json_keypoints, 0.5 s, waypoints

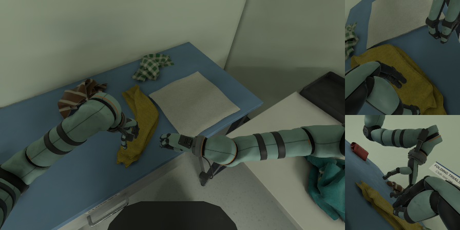R 356 31 866, 22 58 -79, 27 74 62, 0, tips 12 35 104, 18 42 105, 3 41 105. L 374 148 863, -34 12 -93, -88 32 36, 45, tips 12 -10 104, 18 -68 106, 3 -68 105. Base. Head 0 48. Camera 132 0 1365, 57 0 -82, 0 -100 0
{"right": {"points": [329.5, -38.6, 960.7, 352.8, 23.3, 860.1, 358.3, 38.1, 872.5], "thumb": [12.0, 35.3, 103.6], "index": [18.3, 42.1, 105.2], "middle": [3.0, 40.9, 105.1]}, "left": {"points": [415.1, 133.1, 975.0, 345.7, 158.3, 874.8, 403.0, 137.2, 851.2], "thumb": [12.2, -10.2, 104.5], "index": [17.9, -68.1, 105.5], "middle": [3.2, -68.4, 105.2]}, "base": [0.0, 0.0, 0.000], "head": [0.000, 0.839]}

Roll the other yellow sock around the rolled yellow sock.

{"right": {"points": [329.4, -38.5, 960.7, 352.8, 23.4, 860.1, 358.3, 38.2, 872.5], "thumb": [12.8, 38.0, 102.7], "index": [18.3, 39.9, 104.3], "middle": [3.2, 41.0, 104.5]}, "left": {"points": [353.7, 155.1, 972.3, 322.8, 166.4, 852.3, 384.7, 143.7, 852.3], "thumb": [12.2, -10.3, 104.7], "index": [17.9, -68.6, 106.3], "middle": [3.3, -68.4, 105.2]}, "base": [0.0, -0.1, 0.000]}
